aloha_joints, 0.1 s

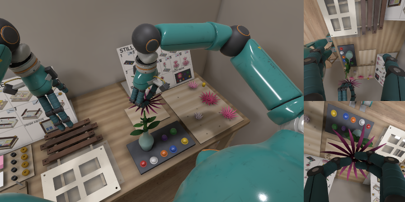R joints 123 34 -65 92 107 -100 -24, 416 50 288, 2 3 -100, -37 93 2, 5, tips 0 -14 130, 12 8 130, -12 9 130. L joints 118 82 -69 88 -61 106 30, 477 291 343, -4 -19 -98, 98 -18 -1, 126, tips 0 75 145, 12 -74 147, -12 -74 147. Torso joints 435. Base. Camera 47 227 750, 58 -32 -75, -49 -87 -1
[2.055, 1.432, -1.196, 1.535, -1.067, 1.852, 0.523, 1.00, 0.000, 0.075, 0.145, 0.012, -0.074, 0.147, -0.012, -0.074, 0.147, 2.154, 0.601, -1.134, 1.603, 1.863, -1.745, -0.421, 0.04, 0.000, -0.014, 0.130, 0.012, 0.008, 0.130, -0.012, 0.009, 0.130, 0.435, 0.000, 0.000, 0.000]

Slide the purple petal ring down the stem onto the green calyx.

[2.055, 1.432, -1.196, 1.534, -1.067, 1.852, 0.523, 1.00, 0.000, 0.075, 0.145, 0.012, -0.074, 0.147, -0.012, -0.074, 0.147, 2.155, 0.571, -1.131, 1.621, 1.867, -1.730, -0.375, 0.02, 0.000, -0.013, 0.129, 0.012, 0.007, 0.130, -0.012, 0.007, 0.129, 0.435, 0.000, 0.000, 0.000]
